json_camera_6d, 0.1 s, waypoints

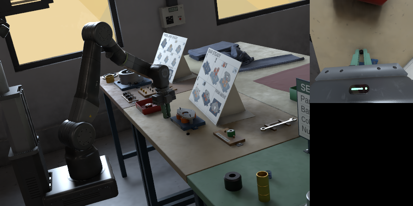R 60 62 1877, 17 93 33, 81 -32 50, 12. Base. Camera 697, -17 -93 -33
{"arm": {"position": [0.060, 0.062, 1.877], "rotation": [-0.567, -0.181, 0.804, 0.807, -0.318, 0.497], "gripper": 0.012}, "base": [0.000, 0.000, 0.000]}

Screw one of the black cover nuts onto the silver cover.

{"arm": {"position": [0.059, 0.056, 1.875], "rotation": [-0.567, -0.182, 0.804, 0.807, -0.319, 0.497], "gripper": 0.000}, "base": [0.000, 0.000, 0.000]}
